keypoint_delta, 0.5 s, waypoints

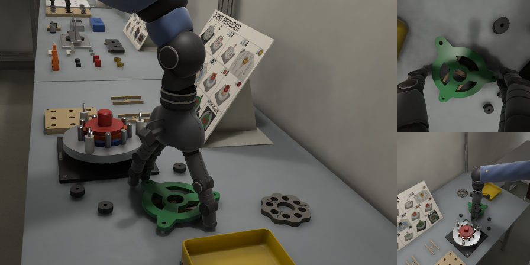R -15 426 663, 0 100 0, -75 0 66, 152, tips 0 -92 176, 15 90 178, -15 91 178. Base. Camera 450, 3 41 91, 100 -8 0

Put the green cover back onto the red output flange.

R501500499485501511512500492t500513500i500488500m500486500 B500500500
